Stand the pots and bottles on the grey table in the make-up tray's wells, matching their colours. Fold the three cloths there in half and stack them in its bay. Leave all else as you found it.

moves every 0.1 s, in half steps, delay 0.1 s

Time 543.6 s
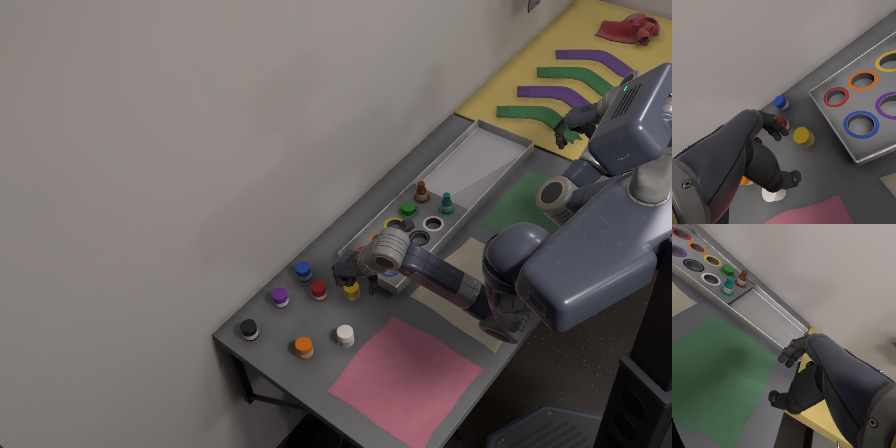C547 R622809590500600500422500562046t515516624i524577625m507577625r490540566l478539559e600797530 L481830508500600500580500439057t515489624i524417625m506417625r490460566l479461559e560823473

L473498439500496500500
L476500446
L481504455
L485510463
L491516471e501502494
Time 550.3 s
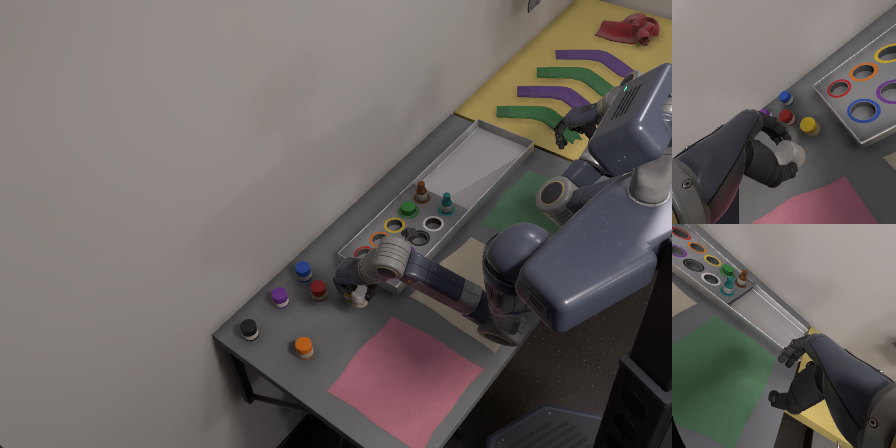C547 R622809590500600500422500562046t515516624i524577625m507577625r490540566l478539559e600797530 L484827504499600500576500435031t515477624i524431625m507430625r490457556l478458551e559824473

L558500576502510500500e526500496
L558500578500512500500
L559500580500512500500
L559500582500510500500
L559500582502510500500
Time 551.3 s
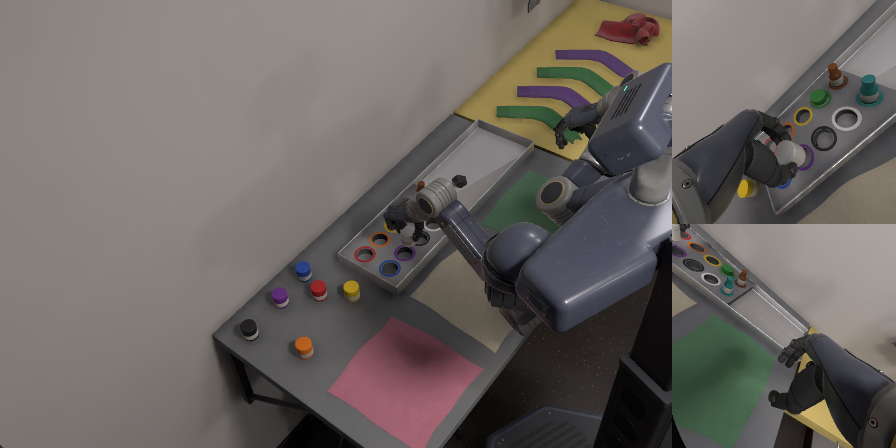C547 R622809590500600500422500562046t515516624i524577625m507577625r490540566l478539559e600797530 L515828548500600500562500421031t515477624i524431625m507430625r490457556l478458551e571820477

L544498561500508500500
L541498556500506500500
L537500549
L533502543
L527506535
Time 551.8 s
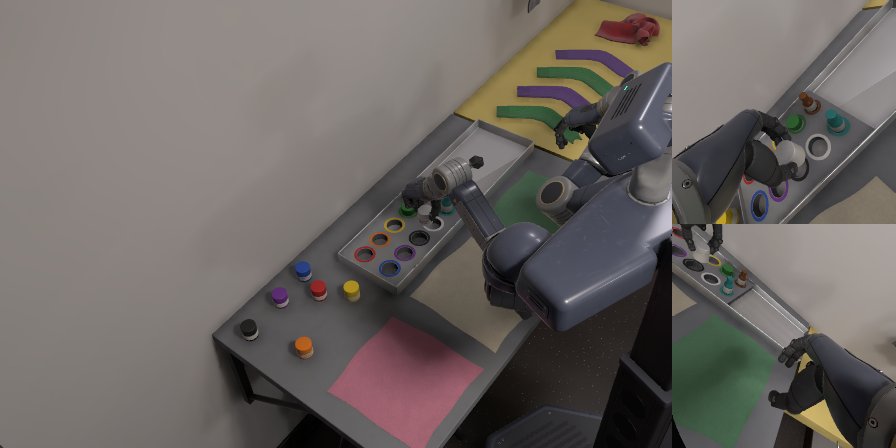C547 R622810590500600500422500562046t515516624i524577625m507577625r490540566l478539559e600797530 L527828564500600500557500418031t515477624i524431625m507430625r490457556l478458551e574816484

L521512528
L515520519
L509522510
L505522503
L502520500
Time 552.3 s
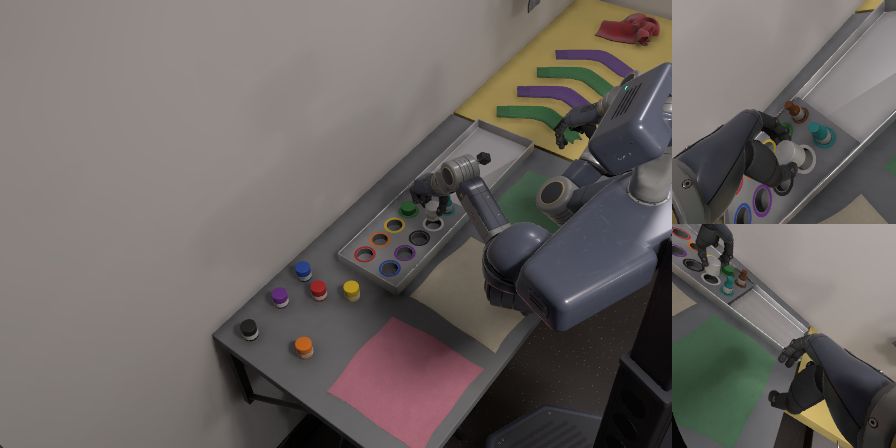C547 R622810590500600500422500562046t515516624i524577625m507577625r490540566l478539559e600797530 L531833570500600500557500418031t515477624i524431625m507430625r490457556l478458551e575815485

L500518498
L500512498
L500506498
hold
hold
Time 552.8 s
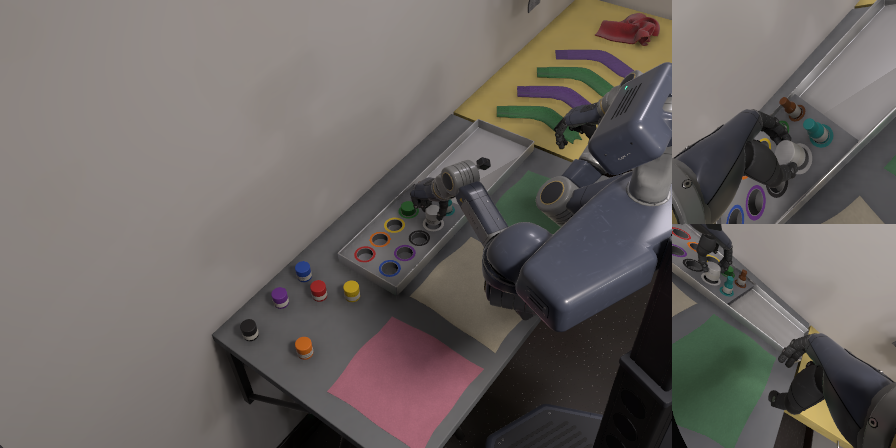C547 R622810590500600500422500562046t515516624i524577625m507577625r490540566l478539559e600797530 L531836571500600500557500418031t515477624i524431625m507430625r490457556l478458551e574816483

hold
hold
hold
L499498496i499507499m500508497
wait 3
L499500496500502500500
L499504496
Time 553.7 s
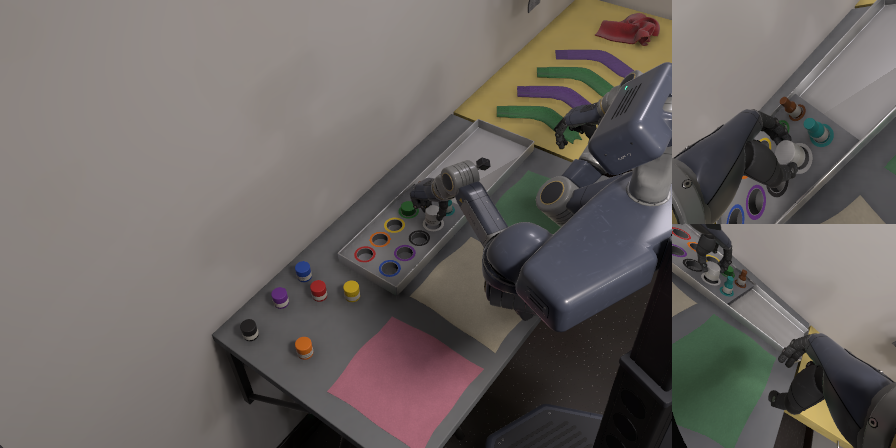C547 R622810590500600500422500562046t515516624i524577625m507577625r490540566l478539559e600797530 L531836570500600500557500418031t515477624i524431626m507431625r490457556l478458551e574816483

L499506496
L499506496
L501506498
L501506498
L500508498e506498499
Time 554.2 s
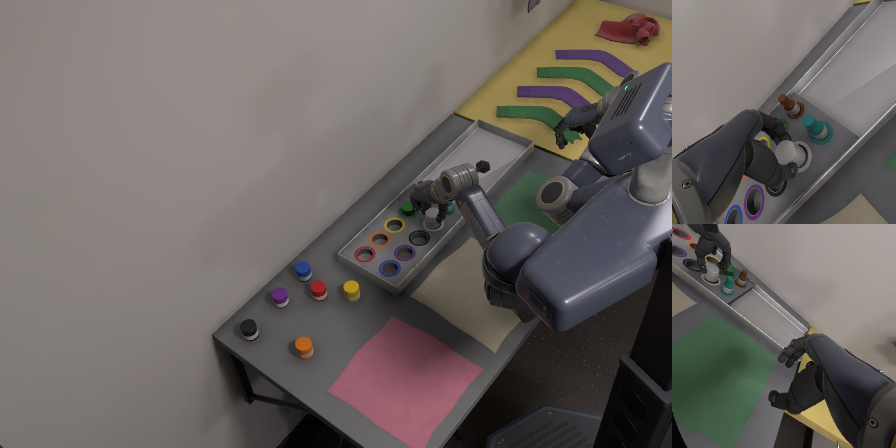C547 R622810590500600500422500562046t515516624i524577625m507577625r490540566l478539559e600797530 L531838570500600500556500417031t515477624i524431626m507431625r490457556l478458551e574817482

L500510498
L501512498
L500514498
L500512498
L499512496
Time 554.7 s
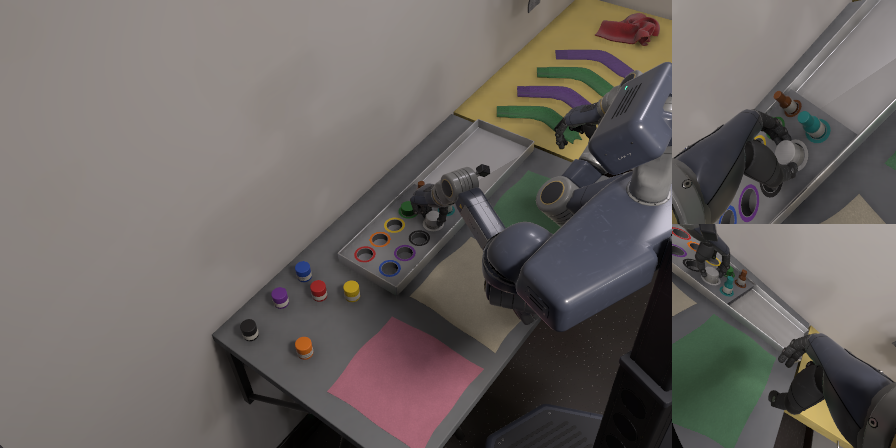C547 R622810590500600500422500562046t515516624i524577625m507577625r490540566l478539559e600797530 L531842570500600500556500417031t515477624i524431626m507431625r490457556l478458551e575817481

L499510496
L500508498
hold
hold
hold
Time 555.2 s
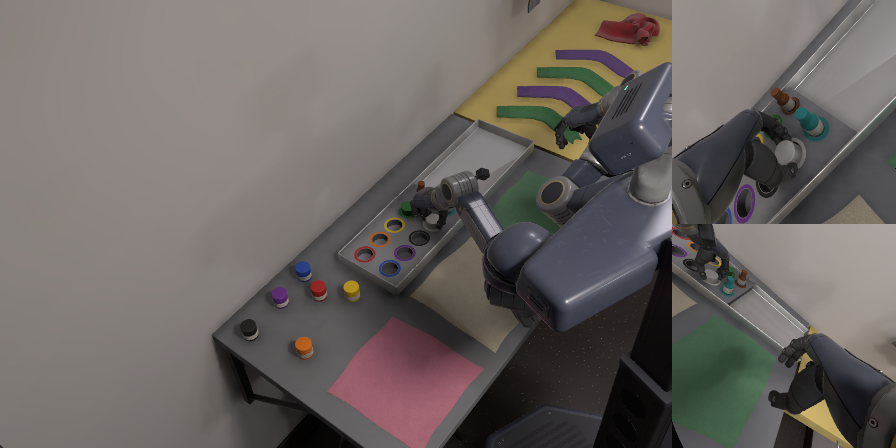C547 R622809590500600500422499562046t515516624i524577625m507577625r490540566l478539559e600797530 L531844570500600500556500417031t515477624i524431625m507431625r490457556l478458551e574818480

Lt500493499i499503499m500503499
Lt500499500i500499500m500500501
Lt500501500i500498500m500498500
Lt500503500i500497500m500497500
Lt500504500i500496500m500496500
Lt500508500i500491500m500492500r500501502l500501502
Lt500509500i500489500m500493500r500503503l500501504
Li500490500m500494500r500501505l500501503
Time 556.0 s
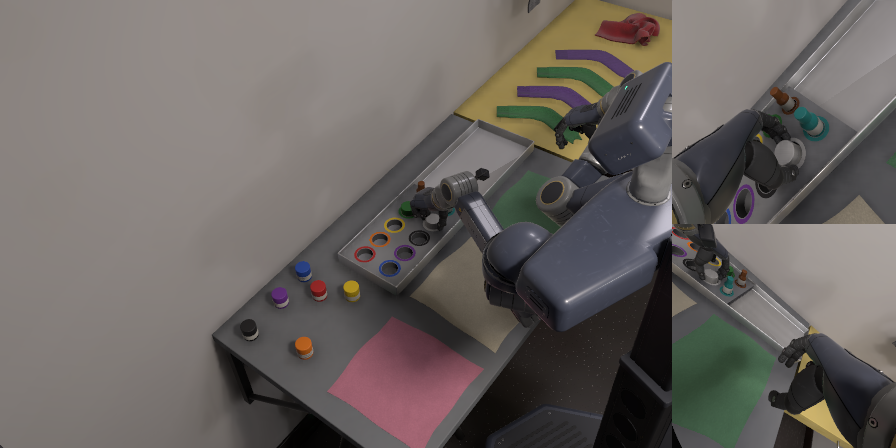C547 R622810590500600500422500562046t515516624i524577625m507577625r490540566l478539559e600797530 L531844570500600500556500417041t515482624i524426625m507425625r490457556l478459552e574818480

Lt500502500r500501503l501502503
Lt500499500r500500502l501502503
Li500502500m499499500r500499504l501501503
Li500503500r500500504
Ll500500502
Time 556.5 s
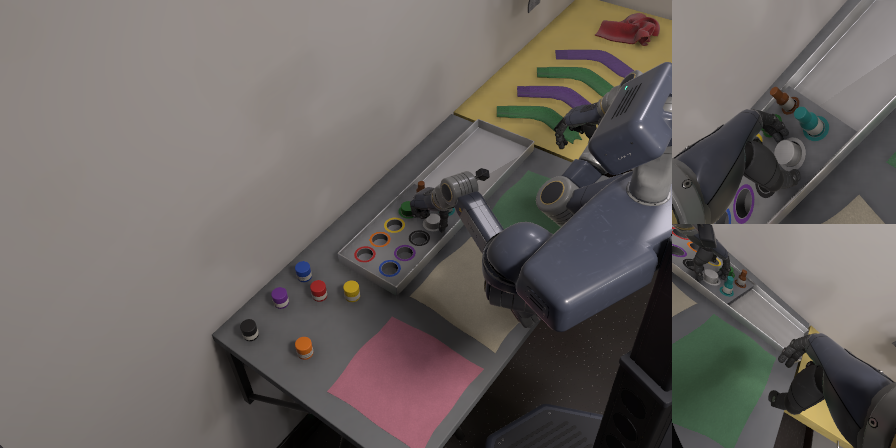C547 R622810590500600500422500562046t515516624i524577625m507577625r490540566l478539559e600797530 L531844570500600500556500417054t515487624i524417625m507420625r490459562l479461557e574818480

Li500502500
Lr500501501
L501496498r500501501l500500501
L501488498i500501500
L500478498r500500501
L500474498
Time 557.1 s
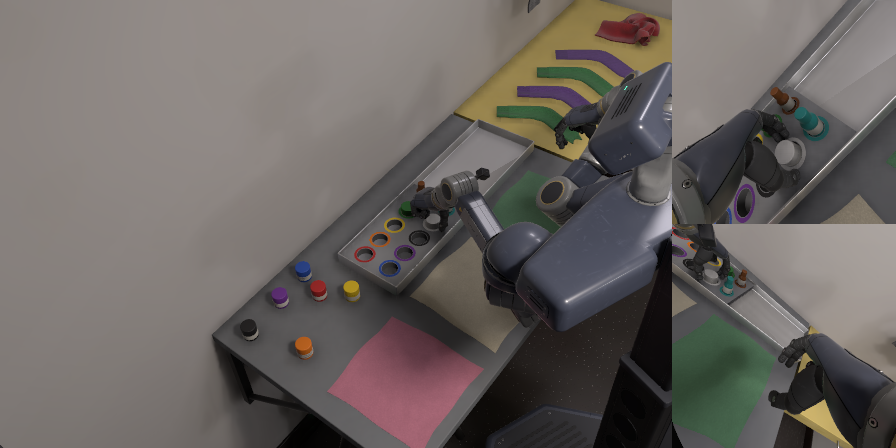C547 R622810590500600500422500562046t515516624i524577625m507577625r490540566l478539559e600797530 L531843570500600500556500417052t515487624i524420625m506419625r490460566l478461559e574818480

L499470496
L497466497
L491462490t500503500i500497500m500497500
L481458480
L468466469500496500500
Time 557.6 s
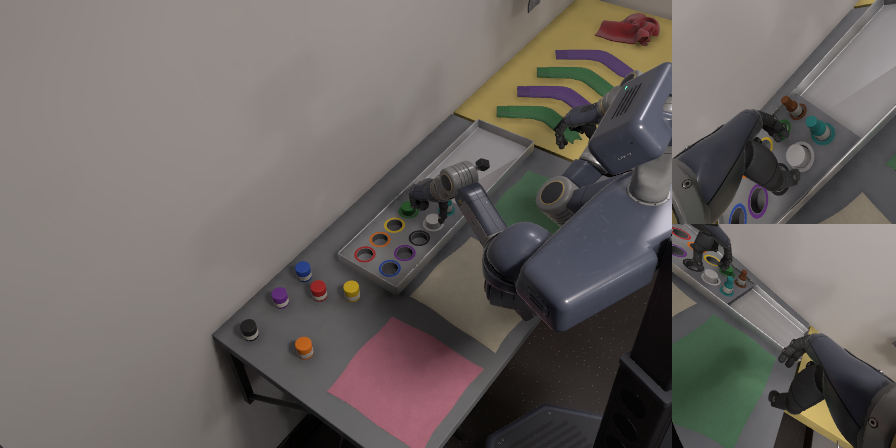C547 R622810590500600500422500562046t515516624i524577625m507577625r490540566l478539559e600797530 L530835569500600500557500417053t515487624i524420625m506419625r490460566l478461560e575816483

L454482456500492500500
L443494444500492500500
L438498439500490500500e487510491
L433498436500490500500
L430498435500490500500
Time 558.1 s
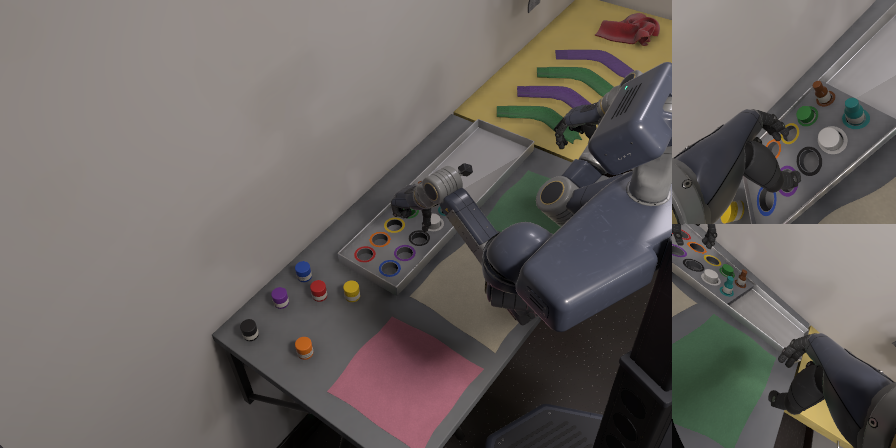C547 R622810590500600500422500562046t515516624i524577625m507577625r490540566l478539559e600797530 L517830557500600500562500421057t515490624i524417625m506417625r490460566l478461560e572818481

L427498431500488500500
L427498431500488500500
L427500431500488500500
L432500434500488500500
L438498439498490500500e480496511
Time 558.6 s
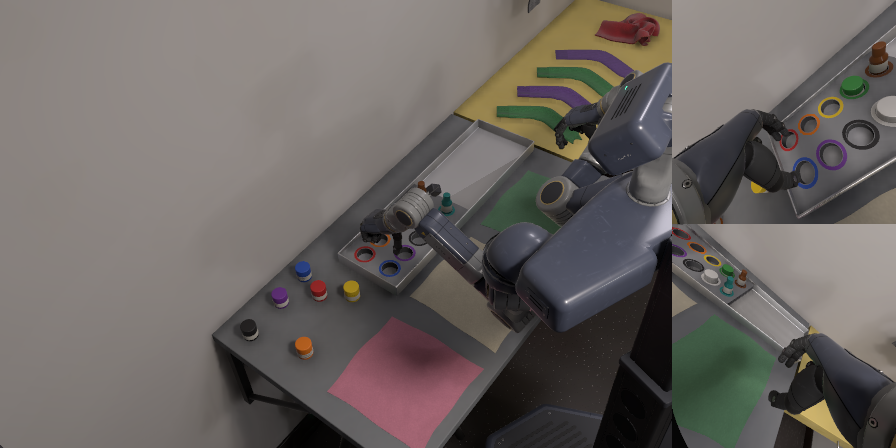C547 R622809590500600500422500562046t515516624i524577625m507577625r490540566l478539559e600797530 L497830539500600501570500429057t515490624i524417625m506417625r490460566l478461560e565820479

L441498443498492500500e481494513
L446500449500492500500e478496510
L454502456e479498507
L464508464
L472516472
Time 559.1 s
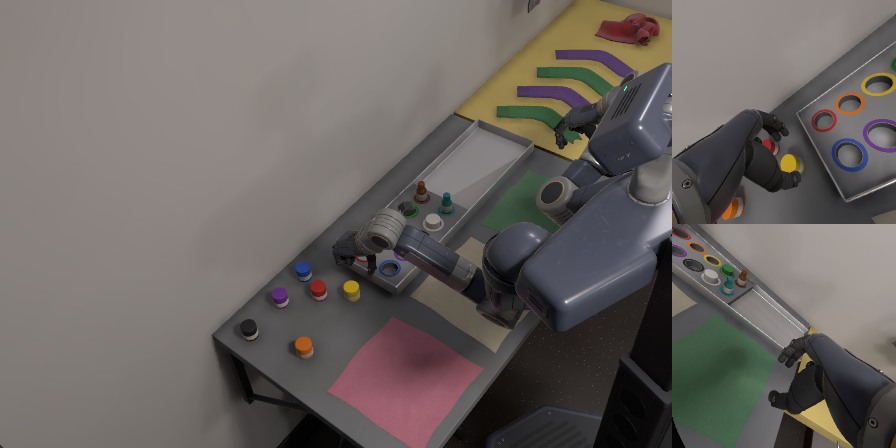C547 R622810590500600500422500562046t515516624i524577625m507577625r490540566l478539559e600797530 L481830524500600500575500434057t515490624i524417625m506417625r490460566l478461560e559819481

L483520480
L491522490
L497522495
L501518498
L502510500
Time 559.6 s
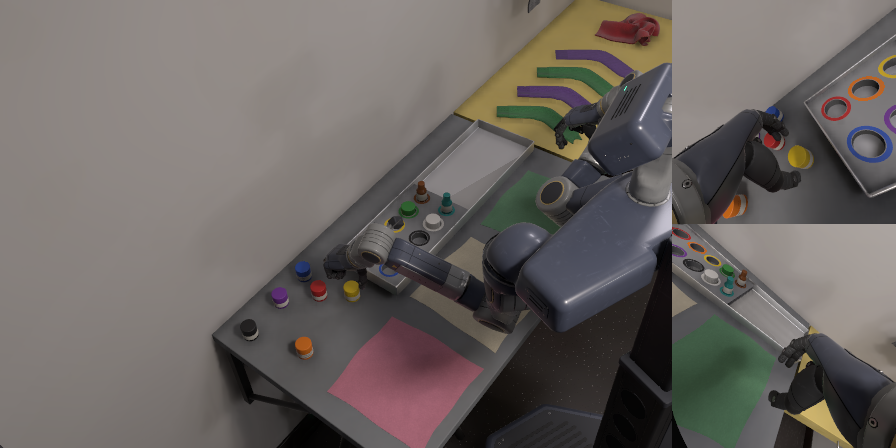C547 R622809590500600500422500562046t515516624i524577625m507577625r490540566l478539559e600797530 L476836520500600500575500434057t515490624i524417625m506417625r490460566l478461560e558821478

hold
L501500498
hold
hold
L502502500
L502508500
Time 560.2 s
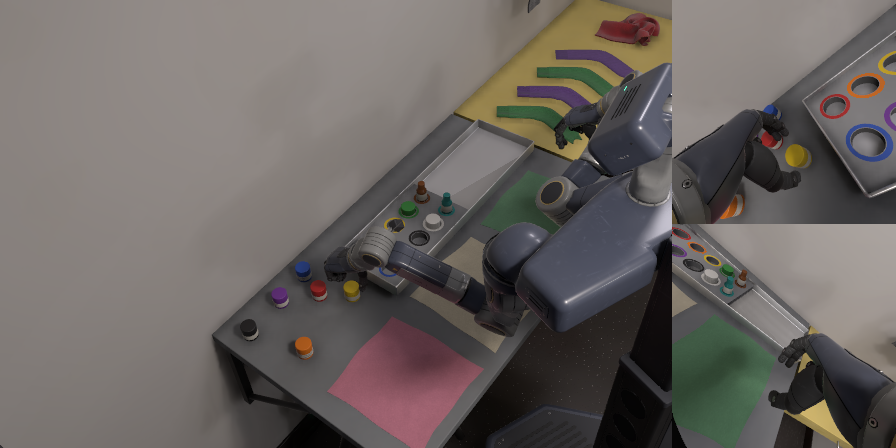C547 R622809590500600500422500562046t515516624i524577625m507577625r490540566l478539559e600797530 L476837520500600500575500434057t515490624i524417625m506417625r490460566l478461560e558822477

L501516498500498500500
L500520498
L500524500
L502524500
L502518500
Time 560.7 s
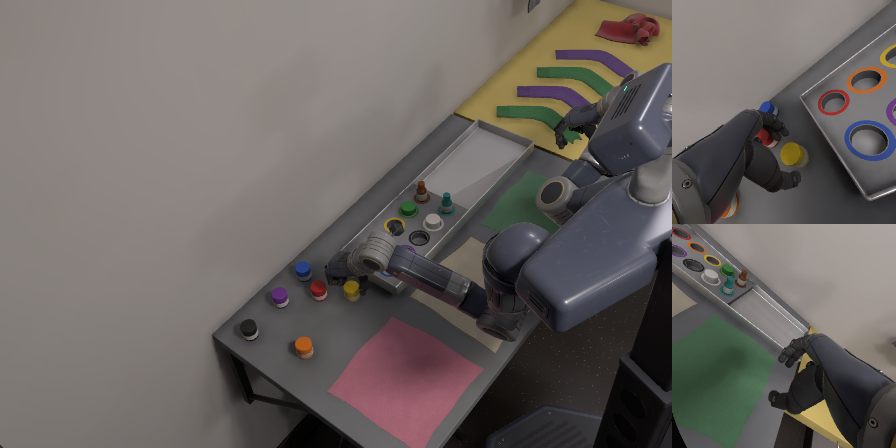C547 R622809590500600500422500562046t515516624i524577625m507577625r490540566l478539559e600797530 L476842520500600500576500435057t515490624i524417625m506417625r490460566l478461560e559823475

L501510498
L501504498
hold
hold
Lt500495500i500504500m500504500
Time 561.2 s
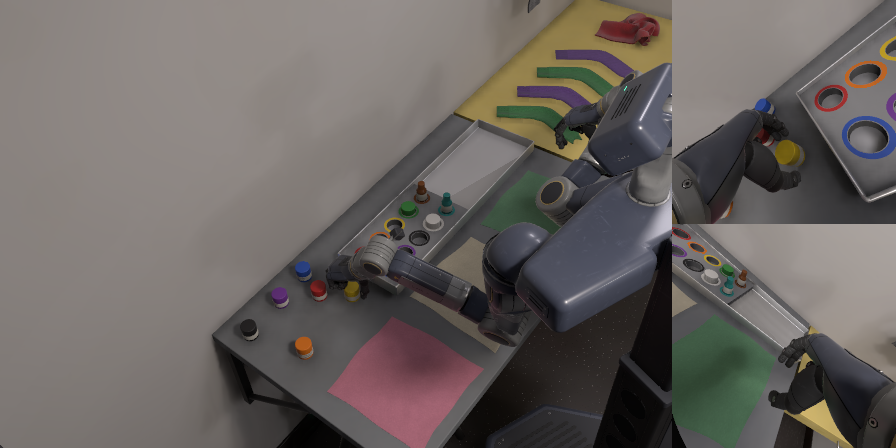C547 R622809590500600500422500562046t515516624i524577625m507577625r490540566l478539559e600797530 L477845520500600500576500435057t515490624i524417625m506417625r490460566l478461560e560824473

Li500505500m500505500
Lt500495500i500505500
Lt500496500i500505500m500505500
Lt500496500i500505500m500505500
Lt500496500i500505500
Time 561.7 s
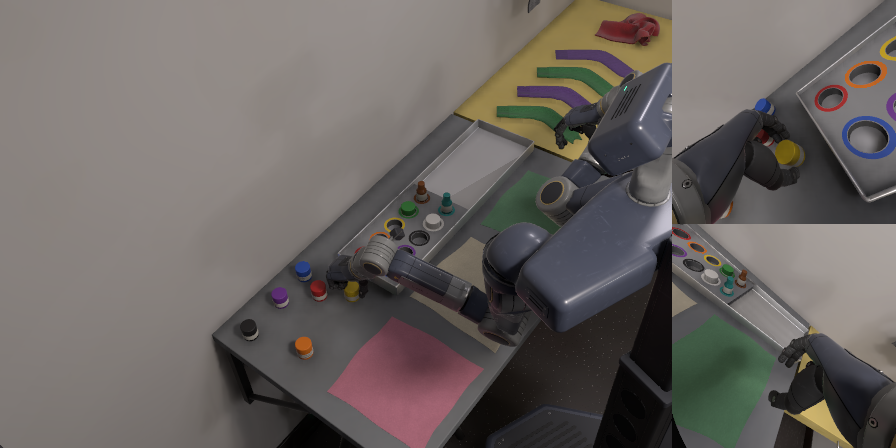C547 R622809590500600500422500562046t515516624i524577625m507577625r490540566l478539559e600797530 L477845520500600500576500435045t515484624i524424625m506423625r490460566l478461560e560824473

Lt500496500i500505500m500505500
Lt500496500i500505500m500504500
Lt500496500i500505500m500504500
Lt500496500i500505500m500504500
Lt500501500i500501500m501504500
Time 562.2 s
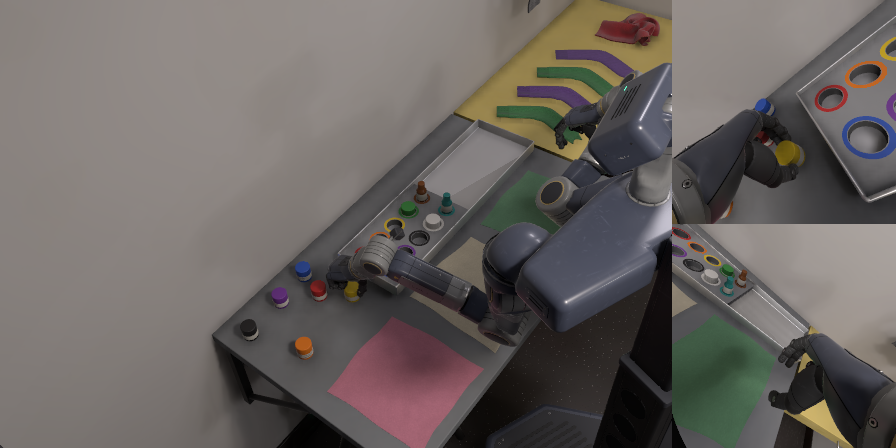C547 R622809590500600500422500562046t515516624i524577625m507577625r490540566l478539559e600797530 L477845520500600500576500435034t515479625i524430626m506429625r490460566l478461560e560824473

Lt500498500i500502500m501500500
Lt501492498i499504499m500502499r500500499l501499499
Lt501486497i499506498m500503498r500500497l501500497
Lt501488498
Li499507499m500505499r500500497l501500497
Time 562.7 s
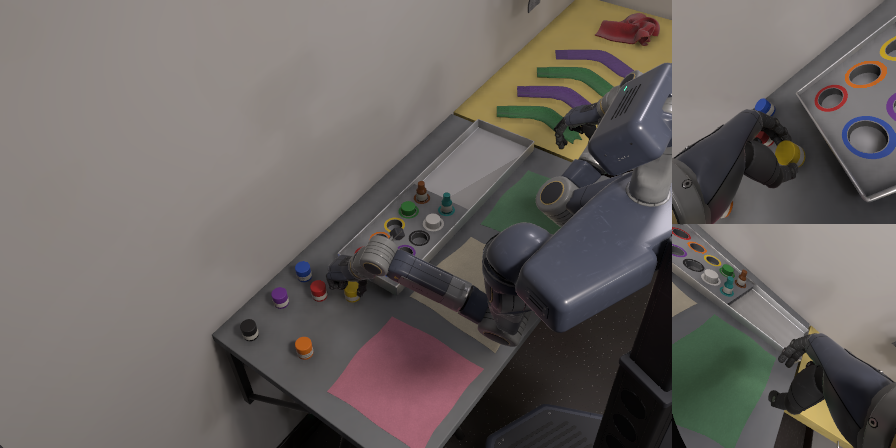C547 R622809590500600500422500562046t515516624i524577625m507577625r490540566l478539559e600797530 L477845520500600500576500435032t515478624i524431625m506430625r490460564l479461558e560824473

Lt501489498i499507499r500500497l501500497
Lr500500497
Lr500500497l500500498
Lt501488497r500500497l500500498
L501492498i499507498
